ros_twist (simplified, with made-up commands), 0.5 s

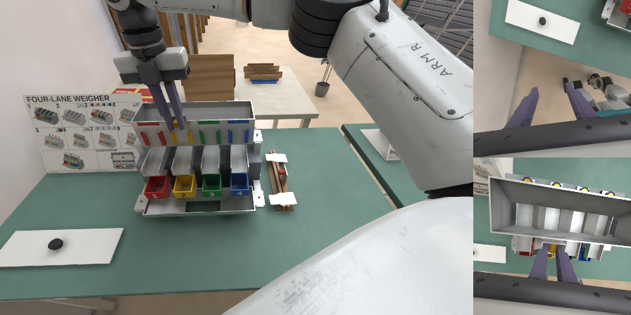R 551 -74 1085, -3 -6 -100, -43 -90 7, 17. L 320 335 1091, 0 0 -100, 1 -100 0, 61. Base. Head -27 46. Camera 141 -37 1361, 61 -32 -72, -46 -89 0

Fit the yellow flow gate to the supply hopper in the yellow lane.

right_twist: {linear: {x: 0.000, y: 0.000, z: -0.052}, angular: {x: 0.00, y: 0.00, z: 0.00}}
right_gripper: {position: 0.011}
left_twist: {linear: {x: 0.000, y: 0.000, z: 0.000}, angular: {x: 0.00, y: 0.00, z: 0.00}}
left_gripper: {position: 0.061}
cmd_vel: {linear: {x: 0.000, y: 0.000}, angular: {z: 0.000}}
head: {pan: 0.00, tilt: 0.00}
